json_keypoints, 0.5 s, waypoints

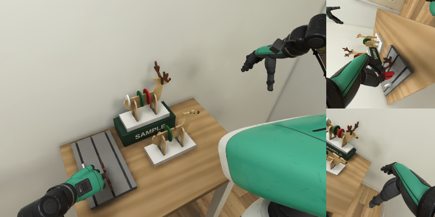R 453 -266 319, 0 0 -100, 100 0 0, 96, tips 15 -12 123, 21 106 124, 4 106 125, -13 107 122, -28 104 102. L 444 318 98, 64 3 -77, -6 100 -2, 2, tips 15 -38 124, 23 -55 125, 7 -55 125, -9 -40 60, -21 -40 54. Base. Camera 51 272 730, 65 -32 -68, -43 -90 2
{"right": {"points": [452.9, -266.2, 438.6, 394.8, -266.2, 318.6, 510.8, -266.3, 318.6], "thumb": [15.0, -11.9, 123.1], "index": [21.1, 105.6, 124.2], "middle": [4.0, 106.2, 125.3], "ring": [-12.5, 106.7, 121.6], "little": [-28.1, 104.4, 102.2]}, "left": {"points": [367.6, 315.3, 190.7, 443.4, 329.5, 98.1, 444.7, 307.3, 98.5], "thumb": [14.9, -38.0, 124.2], "index": [23.3, -55.1, 125.3], "middle": [6.9, -55.3, 125.1], "ring": [-9.5, -40.4, 59.8], "little": [-20.6, -39.9, 54.0]}, "base": [0.0, 0.0, 0.000]}

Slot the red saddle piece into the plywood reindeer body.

{"right": {"points": [452.9, -266.4, 438.5, 394.9, -266.4, 318.5, 510.9, -266.5, 318.5], "thumb": [14.9, -11.9, 123.1]}, "left": {"points": [382.5, 222.8, 264.3, 458.3, 235.8, 171.6, 459.5, 215.9, 171.9], "thumb": [15.9, -46.1, 121.6], "index": [22.5, -51.4, 124.0], "middle": [6.2, -52.3, 124.0], "ring": [-10.4, -41.3, 57.8], "little": [-20.9, -40.8, 52.2]}}
